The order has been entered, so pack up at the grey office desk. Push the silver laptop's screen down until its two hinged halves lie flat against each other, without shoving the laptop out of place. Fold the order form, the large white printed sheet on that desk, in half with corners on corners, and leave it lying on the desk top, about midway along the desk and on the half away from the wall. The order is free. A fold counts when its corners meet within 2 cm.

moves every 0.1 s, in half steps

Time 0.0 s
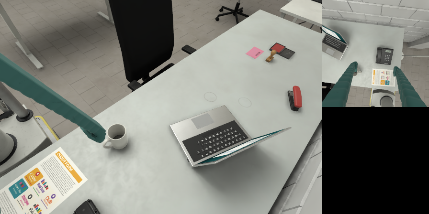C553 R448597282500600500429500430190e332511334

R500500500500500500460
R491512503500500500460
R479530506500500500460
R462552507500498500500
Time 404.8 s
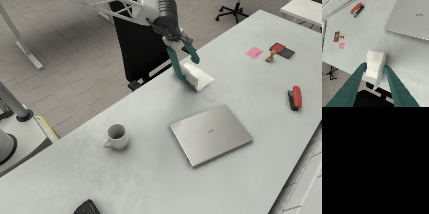C553 R545670446536586536439551439092e389537378

hold
hold
hold
hold
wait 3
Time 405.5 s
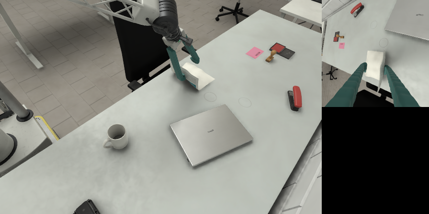C553 R545670446536586536439551439092e389537378

R490502491
R480506482
R477506477
R477508477
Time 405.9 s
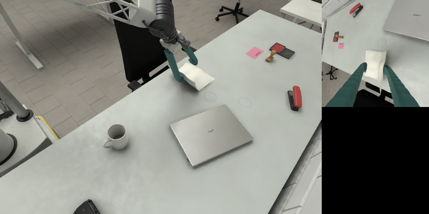C553 R542671443537586536439551440092e386535376

R477508477
R477508477
R477506477
R477506477
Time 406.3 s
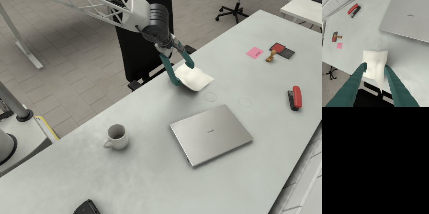C553 R537673439537586536439552440092e383532374

R476506475
R476506475
R474504475
R473504474
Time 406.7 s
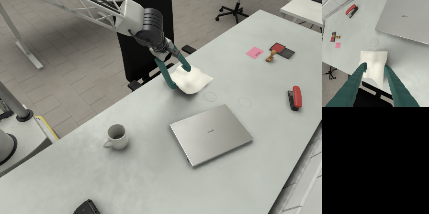C553 R532674434537586536439552440092e379529371

R473504474
R473504474
R471504474
R473504472
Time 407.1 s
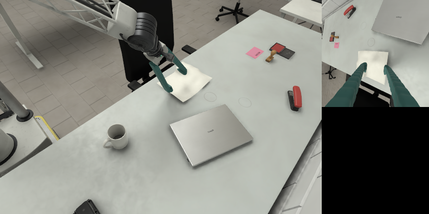C553 R526675428537586536439552440092e374527368

R473502472
R473498472
R473488474
R473476474
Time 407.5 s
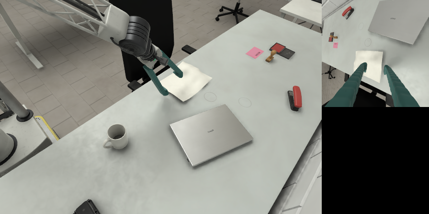C553 R520674423537586536439552440092e369524365

R477464477
R482456479
R484456485
R487462488
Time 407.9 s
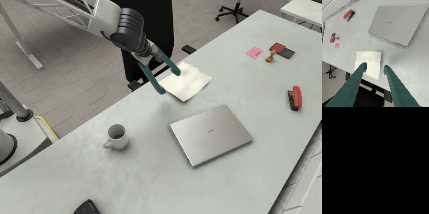C553 R516666418537586536439551440092e363521363

R493478492
hold
hold
hold
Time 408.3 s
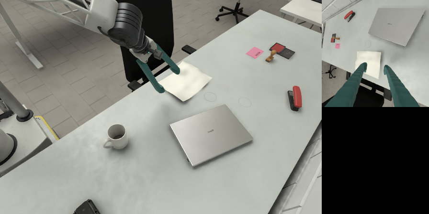C553 R515663417536586536439551439092e361520362

hold
R513506517496500506468
R529512532488500513500
R545522547482502520500
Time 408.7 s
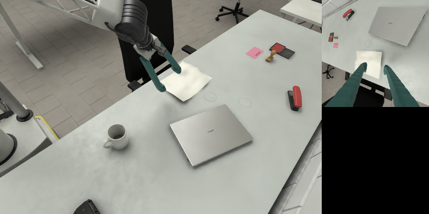C553 R517664419534588534438548438092e366523365

R552520549479502523500
R553522551478502521500
R548522549481502518500
R545518547483502517500
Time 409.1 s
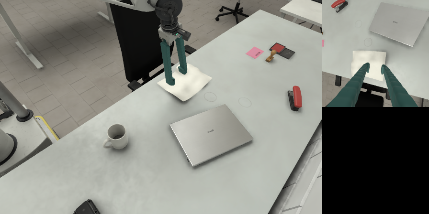C553 R528669431518597518430525433060e389537379

R544518544485502516500
R539520543485502516500
R537520538486500514500
R535528538487500511500
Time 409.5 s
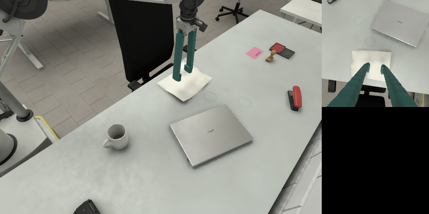C553 R537672439506600506427508432060e410557392

R534534534489500510500
R529544534494500507500
R527554528497500503500
R520548520
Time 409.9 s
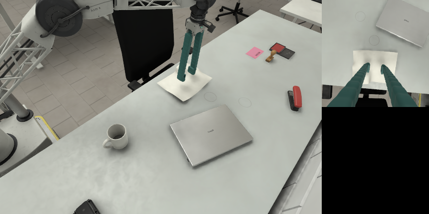C553 R543680445500600500427500432060e423575401

R516544515500500500500
R507526508
R501510504
R498498501502500499500
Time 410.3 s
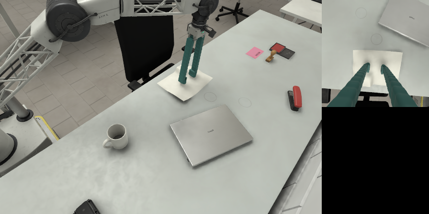C553 R546687448499600499427499432060e426579403

hold
hold
hold
hold
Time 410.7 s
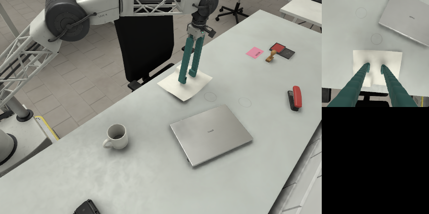C553 R546687448499600500427499432060e426579403

hold
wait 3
R500500500
R499504498
R497508499
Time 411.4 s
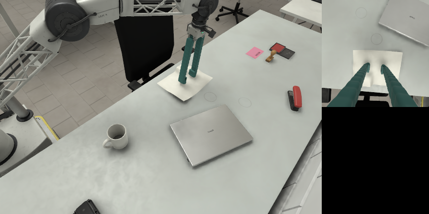C553 R546688448499600500427500432060e426579403

R497510499
R498510501
R498512501
R498510501
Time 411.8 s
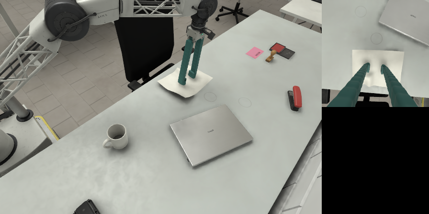C553 R545690448499600500427500432060e426579403

R499510498
R499508498
R500508500
R500506500
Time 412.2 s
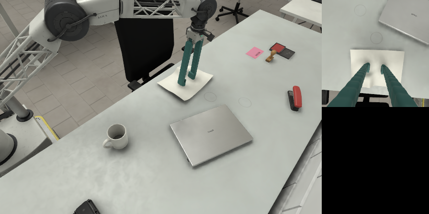C553 R545692448499600500427500432060e426579403

R500506500
R500498500
hold
hold
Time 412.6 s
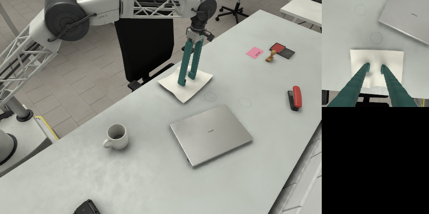C553 R545692448499600500427500432060e426579403

hold
hold
hold
hold
hold
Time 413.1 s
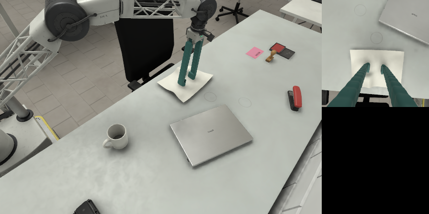C553 R545692448499600500427500432060e426579403

R500502500
R500504500
R499502498500500500494
R499502498
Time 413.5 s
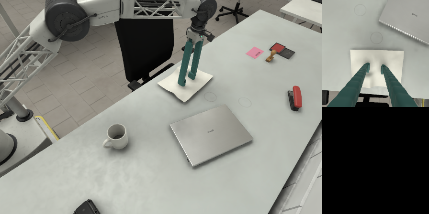C553 R545692448499600500427500432060e426579403

R500504500
hold
hold
R497504499
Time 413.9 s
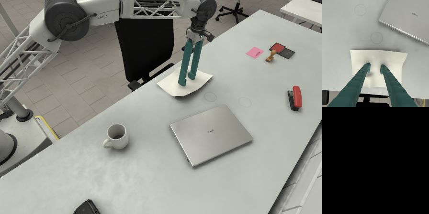C553 R546692448500600500427500432054e426579403

R497504499500500500494
hold
R499502496498500501500
hold
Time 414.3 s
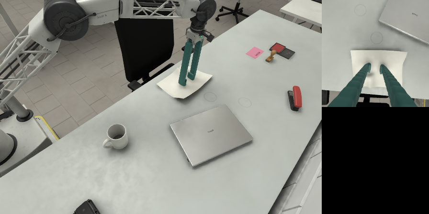C553 R546692448500600500427500432048e425578403

R499504498
hold
R497504499
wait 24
R499506498
hold
R497504499
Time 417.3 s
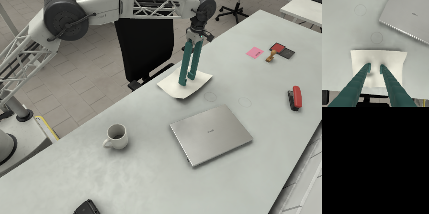C553 R545692448500600501427500432048e425578403

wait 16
R499504498498500501493
hold
R497506499499500503493
hold
R497504499
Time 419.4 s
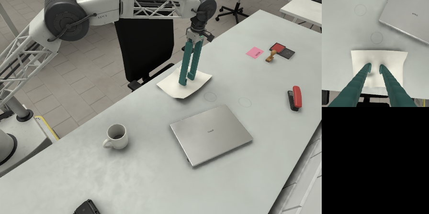C553 R546692448500600501427500432042e426579403

R497504497498500501500
R497504497498500501497
hold
hold
hold
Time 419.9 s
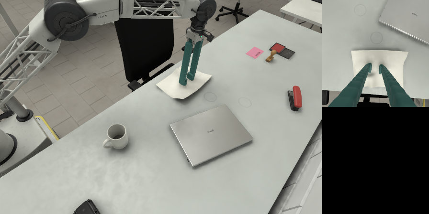C553 R545692448500600500427500432039e425578403

hold
R497496499
R497488499498500501540
R497480503500500500540
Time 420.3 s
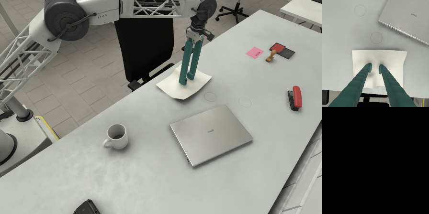C553 R545691448499600500427500432038e425579403

R495474508500500500540
R487470517500500500540
R481466524498500501540
R479464529498500501540
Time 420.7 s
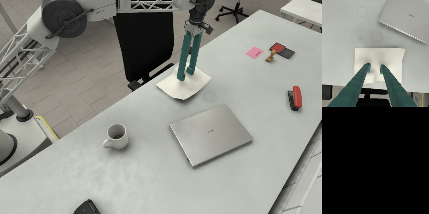C553 R542684452500600500427500432057e424577404

R478468532500500500540
R474480533500500500538
R470488534
R470500534
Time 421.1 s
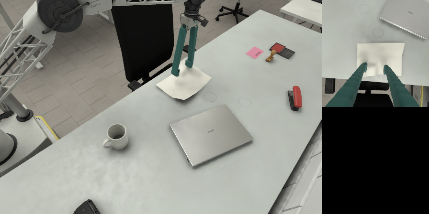C553 R537681459500600499427499432093e420574408

R474500527
R485500516
hold
hold
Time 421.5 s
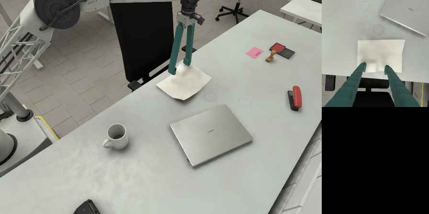C553 R534681462500600499427499432100e417572410

hold
hold
hold
hold
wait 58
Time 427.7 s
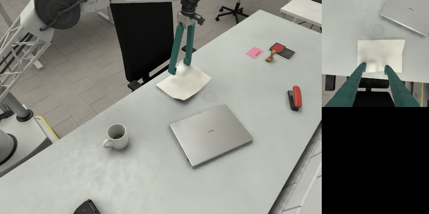C553 R534681462500600499427499432100e418573410

R495474487
R492446473
R490426455506500493500
R490428444511500490540
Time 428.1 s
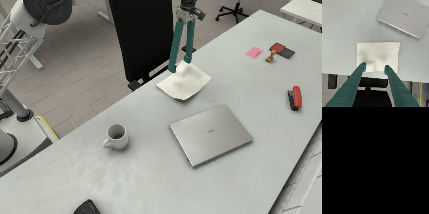C553 R533671456502600502427503432100e414566406

R492438437516498486540
R494458443518498480540
R495474446520500480540
R495474444521500477540
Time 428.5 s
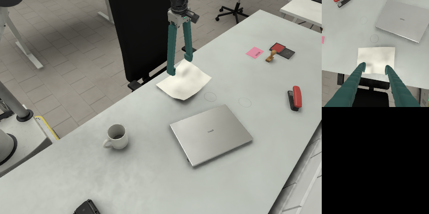C553 R532663444515598515429521433109e397546389

R496478437523498477540
R494476436525498474536
R493476434526498473500
R494478436526498473500
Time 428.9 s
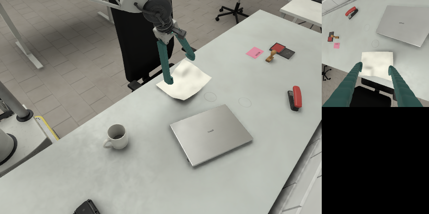C553 R531659431532589533436546438145e378530373

R496484436526498473500
R497492446523500477500
R498498454520500478500
R500504464517500481500
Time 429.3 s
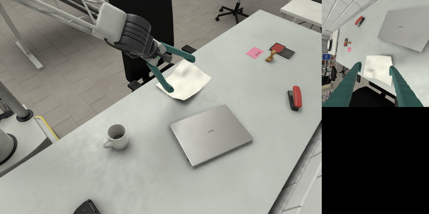C553 R530658422545577546445564446150e367522361

R499510468517500483500
R500514470517500483500
R500518472515500484500
R500520472517500483500
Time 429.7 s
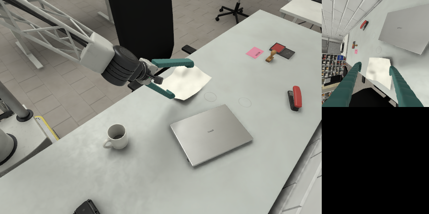C553 R530661414555563555455578456150e366522354

R502522471519500482500
R503522473518500480500
R503518478515500484500
R505514483511500490500
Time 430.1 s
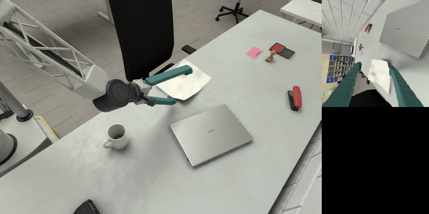C553 R531666409562549562465587466150e372525349

R503506490
R499500498501500497500
hold
hold
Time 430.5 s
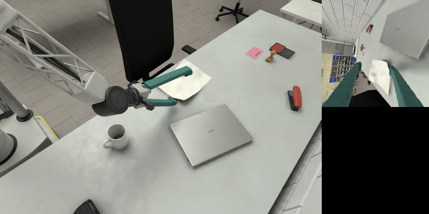C553 R531666408563547562467589467150e374526348

R502502499
R513514495503500497500
R525526493506500493500
R532532495506500493500
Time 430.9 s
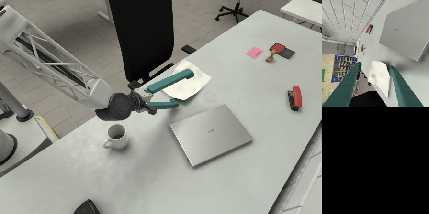C553 R534670408564544563469590469150e378528347

R530524500506500493500
R527516509
R525506516
R523500523
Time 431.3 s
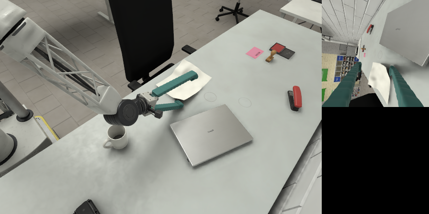C553 R539672409564541564471591471150e386533346

R521500522
R519500523
R518498521
R516498522
